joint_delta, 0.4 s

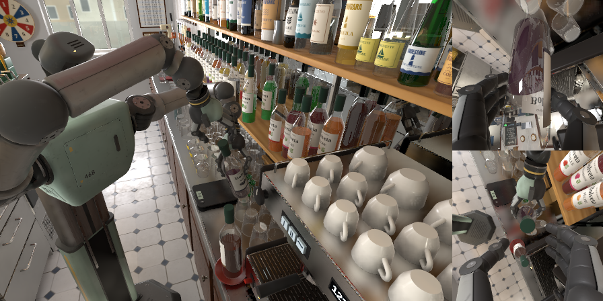R joints 130 5 -87 89 -65 32 162, 446 187 486, 10 44 -89, 85 43 31, 62, tips 0 -41 145, 23 39 147, 0 39 147, -23 39 147. L joints 59 86 -42 127 -68 18 -31, 462 285 289, 30 -52 -80, 95 25 20, 62, tips 0 41 144, 23 -39 147, 0 -39 147, -23 -39 147. Torso joints 905. Camera 776 -425 850, -38 77 -52, 90 44 0

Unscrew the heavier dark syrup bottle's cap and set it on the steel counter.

R498473496489494492518501t500500500i500500500m500500500r500500500 L502502502501498502500486t500467491i500521496m500522496r500523495
